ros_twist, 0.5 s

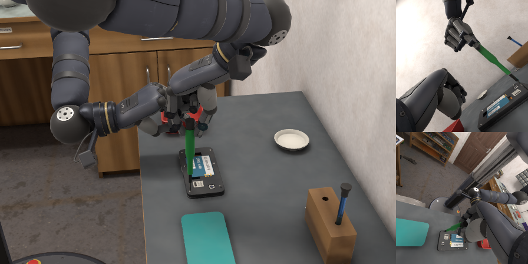R 447 -164 1021, -1 2 -100, -99 16 1, 1, tips 13 37 124, 15 62 125, 7 45 63, -10 43 56, -22 42 51. L 434 -48 961, 83 26 -49, -51 2 -86, 0, tips 21 -44 81, 17 -48 124, 6 -44 74, -10 -40 66, -23 -38 60. Base. Camera 509 -868 1489, -6 83 -56, 100 7 -1

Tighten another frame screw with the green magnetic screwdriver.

right_twist: {linear: {x: -0.001, y: -0.001, z: 0.000}, angular: {x: 0.00, y: 0.00, z: -0.27}}
right_gripper: {position: 0.000}
right_thumb: {thumb_x: 0.000, thumb_y: 0.000, thumb_z: 0.000}
right_index: {index_x: 0.000, index_y: 0.000, index_z: 0.000}
right_middle: {middle_x: 0.000, middle_y: 0.000, middle_z: 0.000}
right_ring: {ring_x: 0.000, ring_y: 0.000, ring_z: 0.000}
right_little: {little_x: 0.000, little_y: 0.000, little_z: 0.000}
left_twist: {linear: {x: 0.000, y: 0.000, z: 0.000}, angular: {x: 0.00, y: 0.00, z: 0.00}}
left_gripper: {position: 0.000}
left_thumb: {thumb_x: 0.000, thumb_y: 0.000, thumb_z: 0.000}
left_index: {index_x: 0.000, index_y: 0.000, index_z: 0.000}
left_middle: {middle_x: 0.000, middle_y: 0.000, middle_z: 0.000}
left_ring: {ring_x: 0.000, ring_y: 0.000, ring_z: 0.000}
left_little: {little_x: 0.000, little_y: 0.000, little_z: 0.000}
cmd_vel: {linear: {x: 0.000, y: 0.000}, angular: {z: 0.000}}
